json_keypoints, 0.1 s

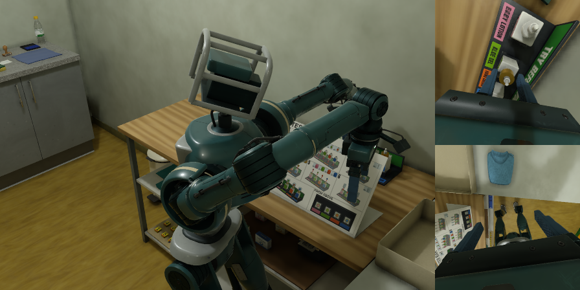R 414 -50 446, 0 0 -100, 0 -100 0, 110. L 215 766 107, 0 -1 -100, 14 99 -1, 41. Base. Camera 554 -971 1073, -43 75 -50, 88 47 -4
{"right": {"points": [413.6, -49.6, 565.6, 413.6, 15.4, 445.6, 413.5, -114.6, 445.6]}, "left": {"points": [215.6, 766.7, 226.8, 219.7, 796.3, 106.6, 211.1, 735.6, 107.0]}, "base": [0.0, 0.0, 0.000]}

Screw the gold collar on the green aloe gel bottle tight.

{"right": {"points": [413.5, -49.5, 565.6, 413.5, 15.5, 445.6, 413.5, -114.5, 445.7]}, "left": {"points": [215.6, 766.7, 226.7, 216.8, 776.5, 106.7, 213.9, 755.5, 106.8]}, "base": [-0.1, 0.0, 0.000]}
